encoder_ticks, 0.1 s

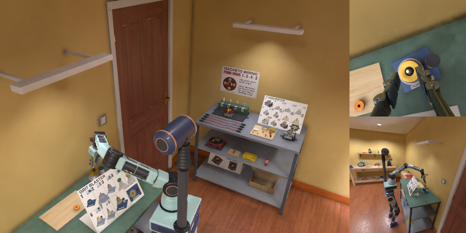R joints -23 62 -69 79 71 60 -38, 696 -162 1039, 35 -9 -93, -24 -97 0, 36. Torso joints 429. Base. Camera -415 1130 2307, 32 -82 -48, -93 -37 1
1787,2757,1261,2948,2859,2728,1612,36,429,0,0,2048

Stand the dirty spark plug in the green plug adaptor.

1735,2710,1220,3023,2843,2740,1587,36,429,0,0,2048
